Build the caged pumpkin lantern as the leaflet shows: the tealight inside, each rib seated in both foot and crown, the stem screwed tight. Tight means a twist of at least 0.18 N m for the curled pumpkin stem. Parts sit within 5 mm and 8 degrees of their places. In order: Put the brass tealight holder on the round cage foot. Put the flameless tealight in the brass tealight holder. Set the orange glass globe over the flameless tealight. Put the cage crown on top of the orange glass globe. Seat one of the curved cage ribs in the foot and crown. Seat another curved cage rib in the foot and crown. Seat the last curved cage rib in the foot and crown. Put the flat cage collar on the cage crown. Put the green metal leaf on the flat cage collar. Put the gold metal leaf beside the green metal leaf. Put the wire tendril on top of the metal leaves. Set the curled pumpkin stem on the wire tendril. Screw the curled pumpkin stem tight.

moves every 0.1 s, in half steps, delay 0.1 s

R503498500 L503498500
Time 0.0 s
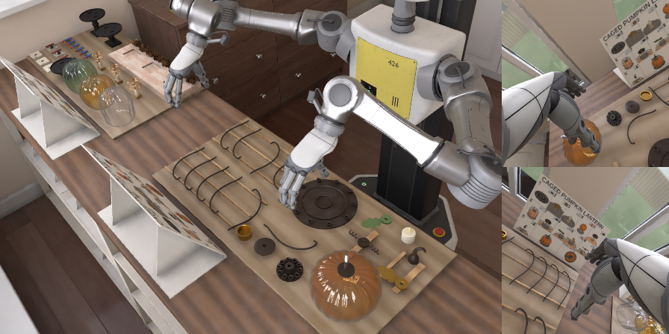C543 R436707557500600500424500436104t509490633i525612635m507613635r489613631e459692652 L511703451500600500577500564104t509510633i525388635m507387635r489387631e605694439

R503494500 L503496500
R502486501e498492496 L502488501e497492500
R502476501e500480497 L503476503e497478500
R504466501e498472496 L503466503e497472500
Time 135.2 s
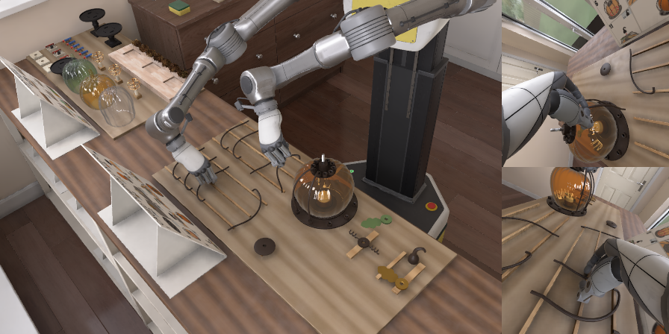C543 R440772533519597515562500421007t517534623i518568624m506547580r489543571e464695608 L502735507543590495515498599000t519456622i519440623m507453570r489460566e555641507

L538506492
L535506492
L528504492e509496489
L517502496
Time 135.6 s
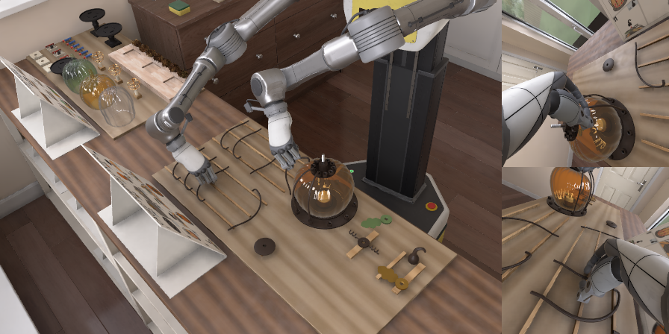C543 R440772533519597515562500421007t517534623i518568624m506547580r489543571e464695608 L508737505542591495515499599000t519456622i519440623m507453570r489460566e559639502

L510500499
hold
hold
hold
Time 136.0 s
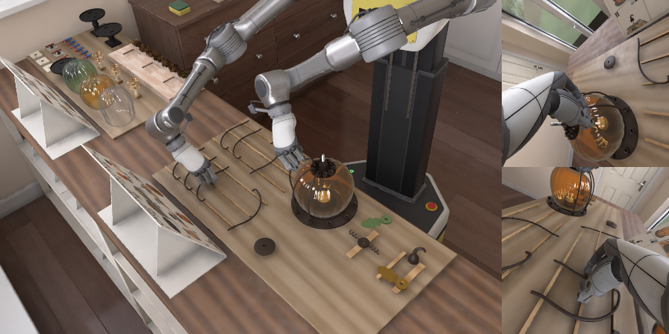C543 R440772533519597515561500421007t517534623i518568624m506547580r489543571e464695608 L510738504542591495515499599000t519456622i519440623m507453570r489460566e560639502

L503500500
L503502500499500498500
L503508500
L503512500499502498500
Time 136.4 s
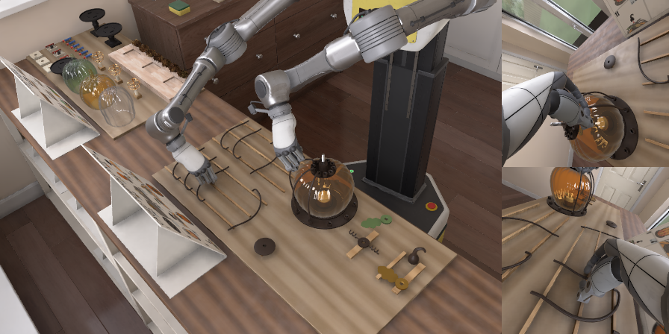C543 R440772533519597515562500421007t517534623i518568624m506547580r489543571e464695608 L510738504543590495515499599000t519456622i519440623m507453570r489460566e559639502

L503512500
L503510500
hold
L503500500
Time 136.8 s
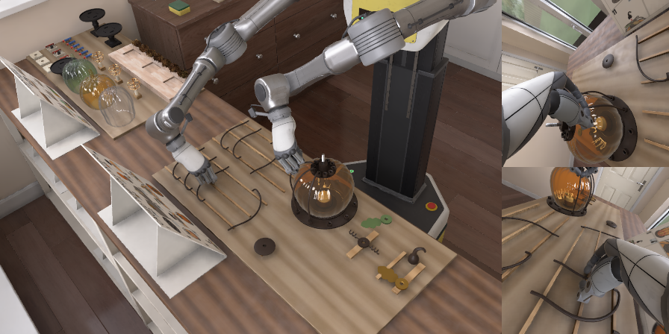C543 R440772533519597515562500421007t517534623i518568624m506547580r489543571e464695608 L510741504543590494516499599000t519456622i519440623m507453570r489460566e559641503

hold
hold
L504500502t501496499i501505498r500501501
Lt500500499i500501500r500500499
Lt500501500i500499500r500499500
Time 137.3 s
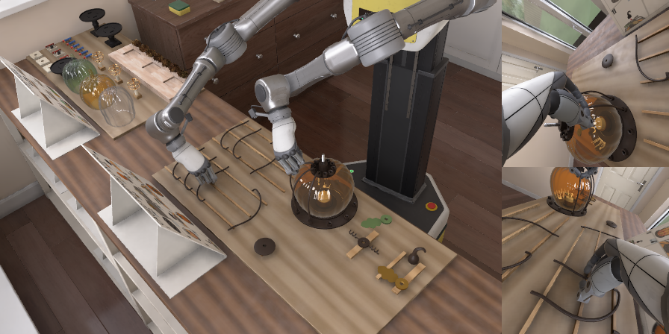C543 R440772533519597515561500421007t517534623i518568624m506547580r489543571e464695608 L510741504543590494516499599000t519456622i519440623m507453570r489460566e559642503

L503498500r500499500
L502496499t500501500i500499500
L500494500i500499500
L496482501t499505500i499495500m500500501
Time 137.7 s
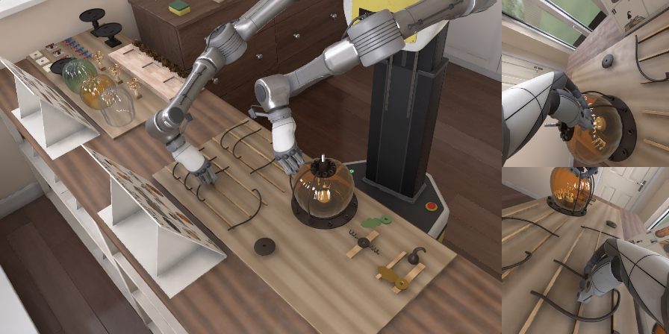C543 R440772533519597515562500421007t517534623i518568624m506547580r489543571e464695608 L510741504543590494516499599000t518458622i519438624m507453570r489459566e559642503

L488468502501500502500t499510500i499491499m500500505r500499503
L477450498505504506500t498512501i499489500m500500507r500498504
L466440494513508512500t498513500i499489500m500500507r500498504
L460442484525516521500t498512500i499490500m500500505
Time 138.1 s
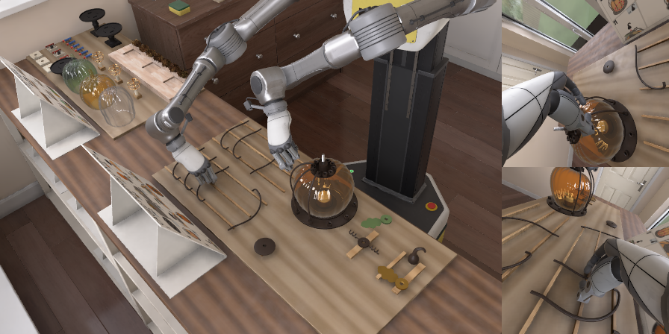C543 R440772533519597515562500421007t517534623i518568624m506547580r489543571e464695608 L505733504540591495518497598011t517468622i518428623m507453576r489458569e559638502

L461452473535522528500i499494500r500499502e557476444
L462460467541526533500e569486436
L463466469543526532500m500500501
L460468468546526529500
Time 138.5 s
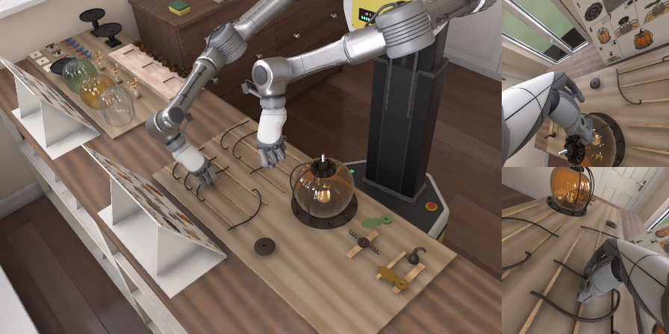C543 R440772533519597515562500421007t517534623i518568624m506547580r489543571e464695608 L495724499522596515537477590025t515478622i517421623m507453580r489457571e571631492

L460472471546526527500
L468486477539522522500
L477502488533516517500
L488516502520510512500
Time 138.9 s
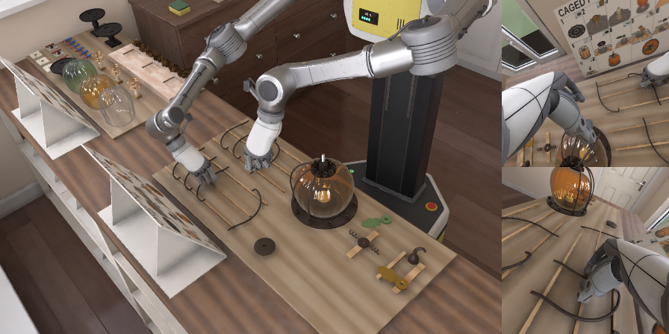C543 R440772533519597515561500421007t517534623i518568624m506547580r489543571e464695608 L487719495512591541556460572025t515478622i517421623m507453580r489457571e582637483

L498524510511504507500
L502516509
L504504505501500502500
hold
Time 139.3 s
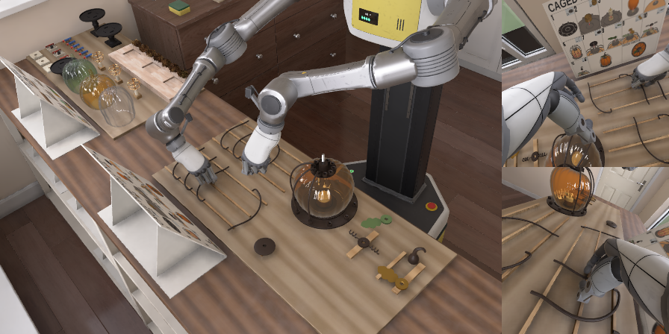C543 R440772533519597515562500421007t517534623i518568624m506547580r489543571e464695608 L485723496510588547560457567025t515478622i517421623m507453580r489457571e583643481

hold
Rt500502500i500497500
Rt501505500i501494500
Rt501506500
Rt501506500i501494499
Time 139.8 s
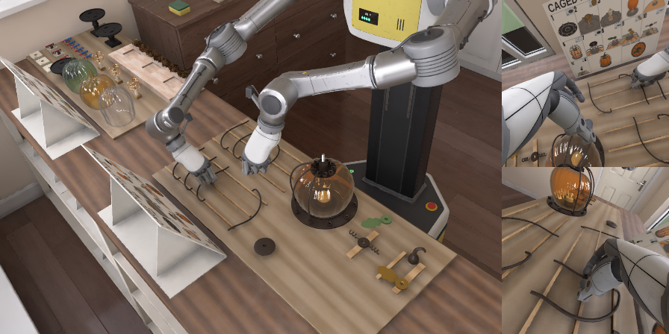C543 R440772533519597515562500421003t517537623i519565625m506547580r489543571e464695608 L485723496510588547560457567025t515478622i517421623m507453580r489457571e583643481

Rt501506500i500494499
Rt501506500i500494500
R504494502t501505500i500495500
R504480502t500502499i500498499
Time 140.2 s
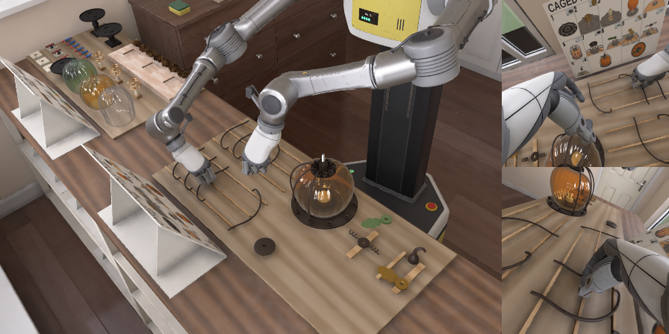C543 R440772533519597515562500421000t518543623i519559625m506547580r489543571e464695608 L485723496509588547560457567025t515478622i517421623m507453580r489457571e583643481

R506464500501498502500t500506497i501494496m500500498r500500498
R519442497500494506500t500504497i501496496m500500497r500500497e481478524
R536428490496490511500t500507498i501493497m500500496r500500497
R561428485493482519500t500508497i501493497m500500497r500500497 L504498502
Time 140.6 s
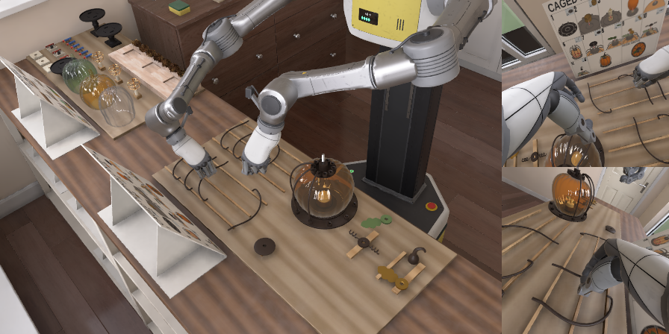C543 R442763533515598516564502423000t519544622i519558623m506547578r489543569e461693613 L485723496510588547560457567025t515478622i517421623m507453580r489457571e583643481

R583438480488474526500t501509497m500500497r500500497
R593452477482468528500t501509496i502492495m500500497r500500497
R596464474480466530500t501510496i502491495m500500497r500500497
R593474477476466528500t501509496m500500497r500501497
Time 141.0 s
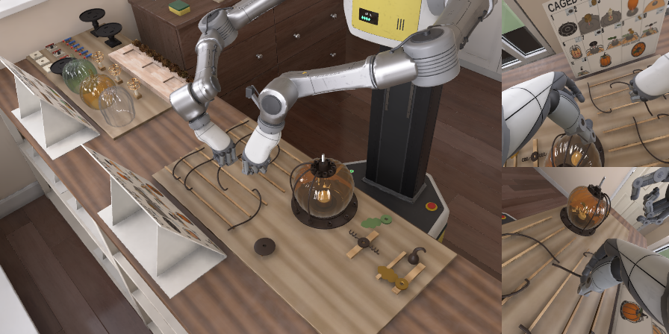C543 R459751528493600506577509437000t519544623i520558624m507547574r489543566e457690623 L485723496509588547560457567025t515478622i517421623m507453580r489457571e583643481

R590478479471464527500t501510496m500500497r500501497
R580482477464466528500t501511495i502490494m500500497
R569484473459470526500t501511495i502489494m500501497r500501498
R553478466457478526500t501511495
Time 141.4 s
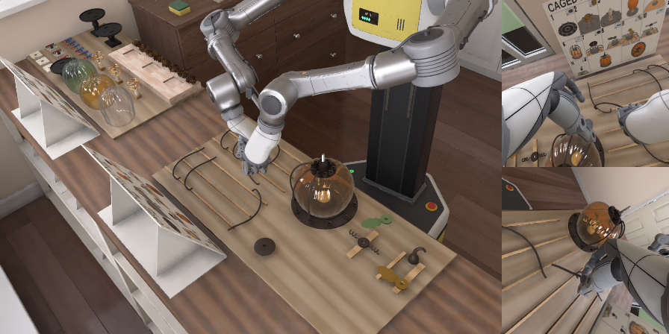C543 R476747521473594478588515455000t519544623i521558624m507547570r489544562e458693627 L485723497510588547560457567025t515478622i517421623m507453580r489457571e583643481

R537474463458486525500t501511495m500501498
R525478468467494520500t501511495r499501499
R515484477476498515500
R508490488
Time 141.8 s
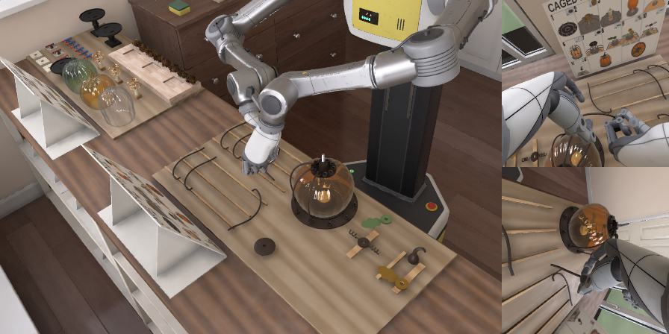C543 R482741513462579452589518459000t519544623i521558624m507548568r489546561e461700630 L485723496509588547560457567025t515478622i517421623m507453580r489457571e583643481

hold
R501498502497500500500
R501500502
hold
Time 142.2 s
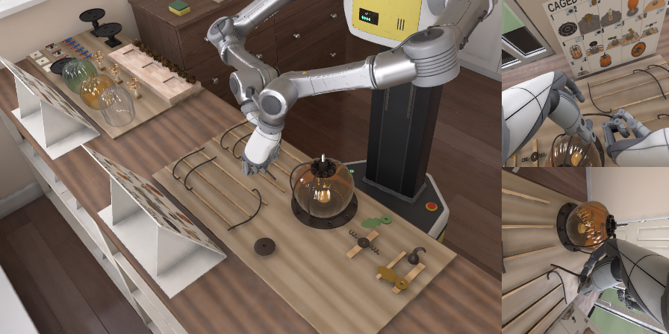C543 R483741512461576449589518458000t519544623i521558624m507548568r488546561e462702631 L485723496510588547560457567025t515478622i517421623m507453580r489457571e583643481

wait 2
R501500502
R500500500
hold
R503498500
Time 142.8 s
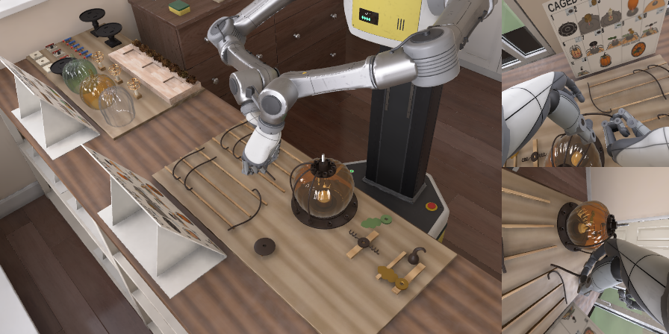C543 R482741512460576449589518458000t519544623i521558624m507548568r488546561e462702631 L485723496509588547560457567025t515478622i517421623m507453580r489457571e583643481

hold
hold
R503498500500498497500 L504502502501504504500t500497500i500503500
R501498502498494491500 L504508505503506510500t501493500i501507500
R498496501498490486500 L507516505503510516500t501490500i501510500
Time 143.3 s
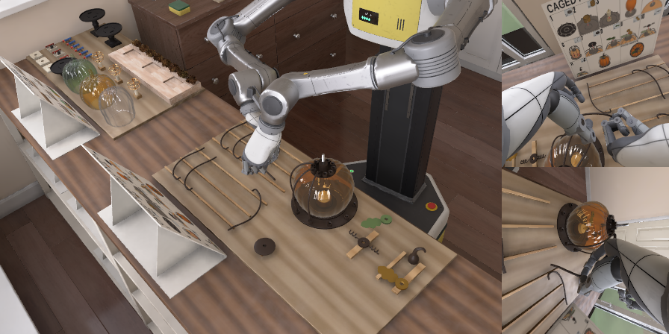C543 R482741512463577448590516459000t519544623i521558624m507548568r488546561e462702631 L485724497508587548562458566023t515477622i517422623m507453580r489457571e584643481

R498496501497488481500 L508522506503512519500
R500496500496488483500 L506524508504512517500t500497499i500503499m500500499r500500499e520526486
R500496500496488485500 L505524509504510515500t500500501i500501500m500499500r500500499
L505522512503506510500t500498500i500503500r499500500
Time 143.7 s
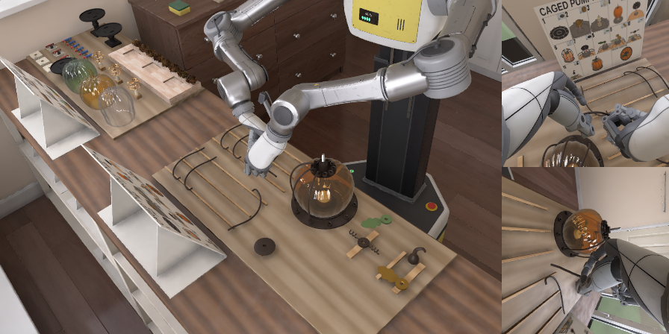C543 R482741512477579444594504467000t519544623i521558624m507548568r488546561e459698633 L485728498502587549573465559011t517469621i518430623m507453580r489457571e589648478

R501498502500498497500 L504522515t500496501i500504501m500500501r500500501
L505516512t500498500i500502500
Rt503511495r500501500 L505510509t500494499i501506498m500500498r500500498
R504498502 Lt500499500i500501500m499500500r500500499
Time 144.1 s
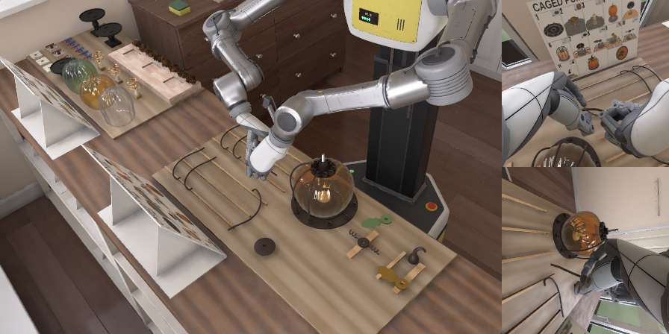C543 R482741512480580443595501469000t519544623i521558624m507548568r488546561e459697633 L486733501500586550575466557007t517466622i518433624m507453580r489457572e590652477

Rt504511495 Lr500500501
Rt504511495 Lm500500501r500500501
Rt504511495
Rt504511495 Lt500498500i500502500
Rt504511495 Lt501495500i501505500
Rt504511495
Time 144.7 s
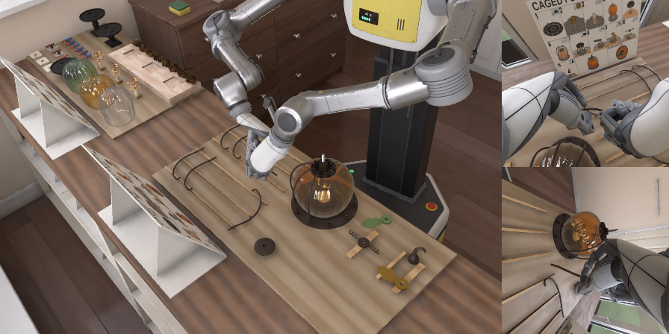C543 R482741512480580443595501469000t519544623i521558624m507548568r488547561e459697633 L486733501500586550575466557005t517465622i518434624m507453580r489457571e590653477

Rt504511495 Lt501495500i501505500
Rt504511495 Lt501495500i500505500
Rt504511495 Lt501495500i500505500
Rt505511495 Lt500498500i499501500
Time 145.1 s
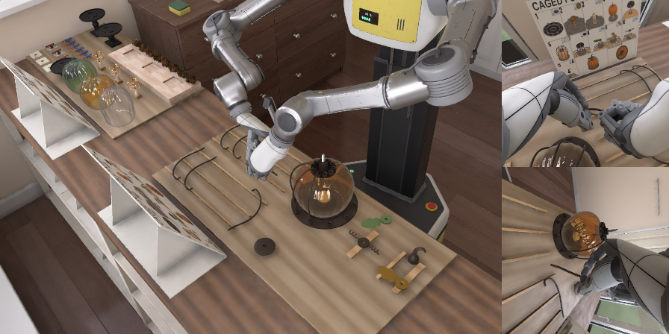C543 R482741512480580443595501469000t519544623i521558624m507548568r488547561e459697633 L486733501500586550575466557000t518459622i519439624m507453580r489457571e590653477

Rt505511495 Lt500496498i501504497
Rt505511495 Lt501493497i502508495m500500497r500500497
Rt505511495 Lt501490495i502512493
Rt505511495 Lt501490496i502510495m500500496r500500497
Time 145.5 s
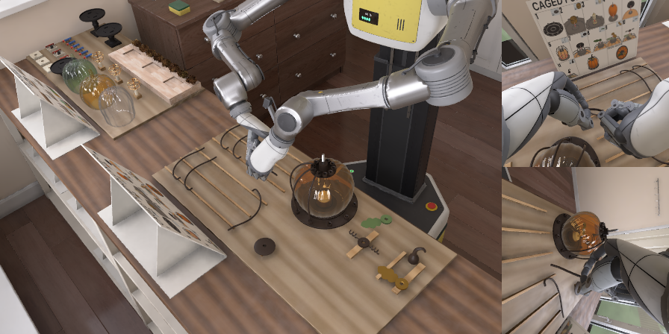C543 R482741512480580443595501469000t519544623i522558624m507548568r488547561e459697633 L486733501500586550575466557000t518457622i519441624m507453579r489457571e590653477

Rt505511495 Lt502490496i502510495r500503499
Rt505511495 Lr500503499
Rt505511495
Rt505511495 Lr500503499
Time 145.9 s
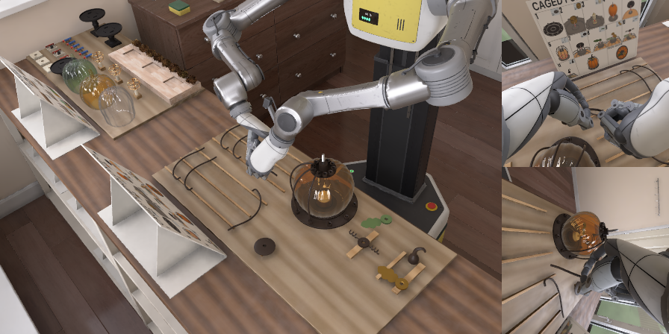C543 R482741512480580443595501469000t519544623i522558624m507548568r488547561e459697633 L486733501500586550575466558000t518457622i520442623m507453575r489459568e590653477

Rt505511495
Rt505511495i500489494 Lr500502500
Rt506511495
Rt505511495
Rt506511495i501490494
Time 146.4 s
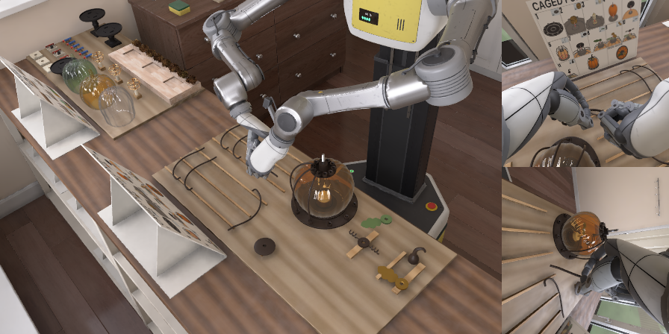C543 R482741512480580443595502469000t519544623i520558624m507548568r488547561e459697633 L486733501500586550575466558000t519456622i520442623m507453575r489462567e590653477

Rt506511495
Rt506511495
Rt506511495
Rt506511495
Rt506511495 Lt501493497i501507496r500501501
Rt506511495 Lt500498499i500502499r500500501
Rt506511495 Lt500501500i500499500r500499500
Rt506511495 Lr500499499
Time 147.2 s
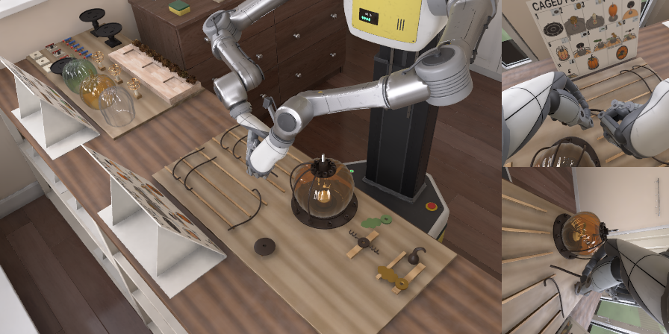C543 R482741512480580443595502469000t519544623i519558624m507548568r488547561e459697633 L486733501500586550575466558000t519456622i520442623m507453575r489462568e590653477

Rt505511495 Lt500501500i500499500
Rt505511495 Lt500502500i500499500
Rt505511495 Lt500504500i500497500
Rt505511495 Lt499507500i499493500m500500501r500499501
Rt505511495 Li498492500m500500502r500497503
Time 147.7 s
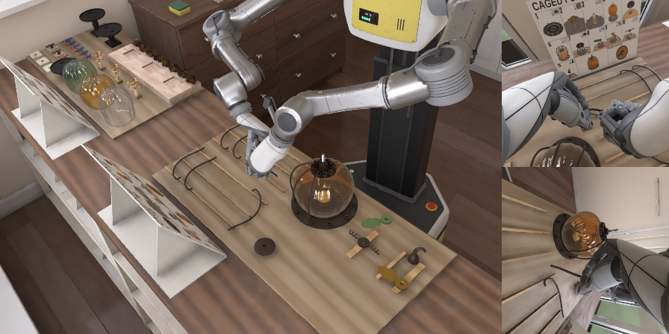C543 R482741512480580443595502469000t519544623i519558624m507548568r488547561e459697633 L486733501500586550575466557000t518460622i520439623m507453575r489461567e590653477

Rt505511495 Lm500500504
Rt504508496i501493496 Li500499501m500500502r500497503
Rt503505498i501495498 Li500501501m500500502
Rt503505498m500500501 Lm500500502r500498501
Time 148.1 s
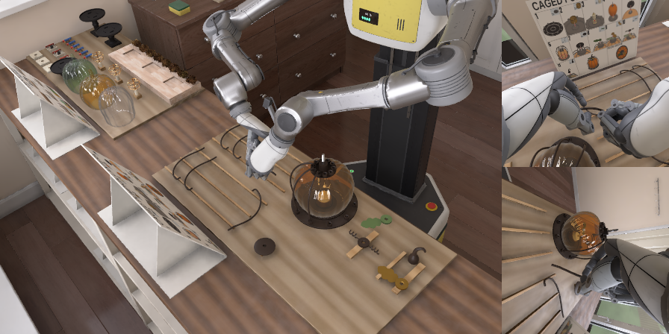C543 R482741512480580443595501469000t519544623i519558624m507548568r488547561e459697633 L486733501500586550575466557005t517464622i518433624m507453578r489458571e590653477

Rt503505498r501499501
Rt503505498i501495497
Rt503505498m500500501 Lt500499501i500502500
Rt503505498 L501498502t501496501i501506500
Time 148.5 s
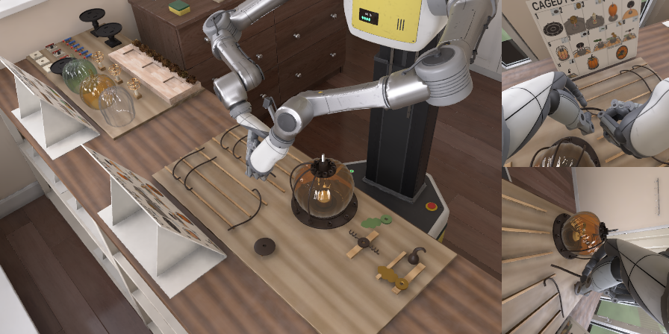C543 R482741512480580443595501469000t519544623i519558624m507548568r489546561e459697633 L486733501500586550575466557005t517465622i518433624m507453580r489457571e590653477

Rt503505498
Rt503505498 Lt501495500i501506500
Rt503505498 Lt501494500i500506500
Rt503505498 Lt501494500i500506500
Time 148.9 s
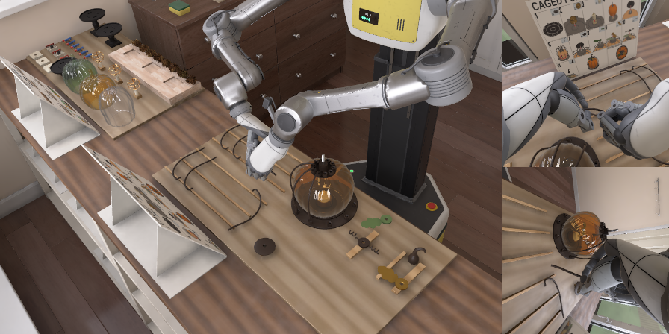C543 R482741512480580443595501469000t519544623i519558624m507548569r489546561e459697633 L486733501500586550575466557000t518460623i519440624m507453580r489457571e590653477

Rt503505498 Lt500499499i500502499
Rt503505498 Lt500495497i501506496m500500499r500500499
Rt503505498 Lt501491496i502509494m500500496r500500497
Rt503505498 Lt501489495i502511493
